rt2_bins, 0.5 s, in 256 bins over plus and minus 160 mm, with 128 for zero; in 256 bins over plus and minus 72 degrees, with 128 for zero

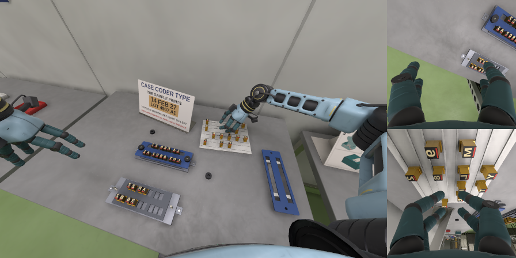R 541 -239 77, 15 46 -87, -95 32 1, 24, tips 19 -20 131, 19 20 131, -19 20 131, -19 -20 131. L 382 340 236, 0 0 -100, 0 -100 0, 112, tips 19 66 131, 19 -66 131, -19 -66 131, -19 66 131. Base. Camera 131 -13 540, 66 -11 -74, -17 -99 0

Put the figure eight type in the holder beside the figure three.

0 135 116 113 128 128 128 202 128 128 128 128 128 128 128 128 128 128 128 128 128 128 128 128 128 128 0 128 128 128 128 128 128 128 128 128 128 128 128 128 128 128
